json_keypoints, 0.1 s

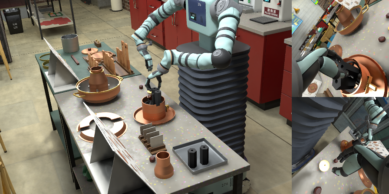R 316 -173 900, 0 1 -100, 1 100 1, 27, tips 13 20 104, 18 59 106, 4 59 105. L 409 120 902, -1 1 -100, -87 49 1, 28, tips 12 -20 105, 17 -59 105, 3 -60 105. Base. Camera 1069 1702 1687, -32 -84 -44, -92 39 -7
{"right": {"points": [315.6, -173.8, 1020.3, 315.4, -196.4, 900.1, 315.9, -149.5, 900.5], "thumb": [12.8, 19.6, 104.3], "index": [17.6, 59.4, 105.6], "middle": [3.6, 58.9, 105.5]}, "left": {"points": [410.0, 118.9, 1022.1, 388.2, 131.9, 902.4, 429.5, 108.4, 901.8], "thumb": [12.0, -19.7, 104.5], "index": [17.3, -59.5, 104.9], "middle": [3.3, -60.2, 104.7]}, "base": [0.0, 0.0, 0.000]}

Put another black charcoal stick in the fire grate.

{"right": {"points": [315.6, -173.5, 1020.3, 315.5, -196.3, 900.2, 316.0, -149.2, 900.5], "thumb": [12.9, 19.4, 104.3], "index": [17.5, 59.5, 105.5], "middle": [3.6, 58.9, 105.4]}, "left": {"points": [409.6, 118.9, 1019.8, 394.2, 128.2, 900.1, 422.7, 112.0, 899.6], "thumb": [13.3, -32.4, 101.8], "index": [17.0, -50.9, 102.9], "middle": [3.4, -55.8, 103.7]}, "base": [0.0, -0.2, 0.000]}
